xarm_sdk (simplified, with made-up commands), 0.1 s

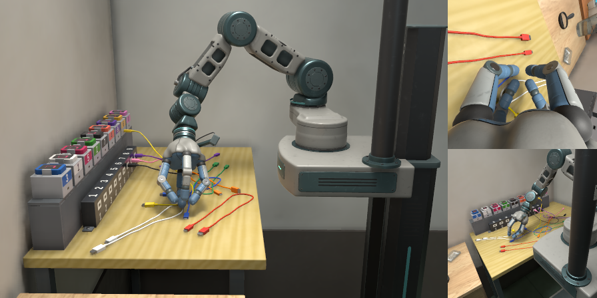R 419 173 47, -5 70 -71, 97 22 14, 24, tips 0 -22 158, 22 0 158, 0 22 158, -22 0 158. Base. Camera 267 1257 479, 5 -96 -27, -100 -5 0
arm.set_servo_cartesian([418.8, 172.9, 47.5, 168.7, -43.5, 110.6])
arm.set_gripper_position(130)
arm.move_thumb(0.0, -21.8, 157.7)
arm.move_index(21.7, 0.0, 157.8)
arm.move_middle(0.0, 21.6, 157.5)
arm.move_ring(-22.2, 0.0, 157.7)
base.move(0.0, 0.0, 0.0)

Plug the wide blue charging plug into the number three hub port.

arm.set_servo_cartesian([418.1, 165.9, 69.4, 168.7, -43.5, 110.7])
arm.set_gripper_position(131)
arm.move_thumb(0.0, -22.1, 157.8)
arm.move_index(21.9, 0.0, 157.7)
arm.move_middle(0.0, 21.7, 157.5)
arm.move_ring(-21.0, 0.0, 157.5)
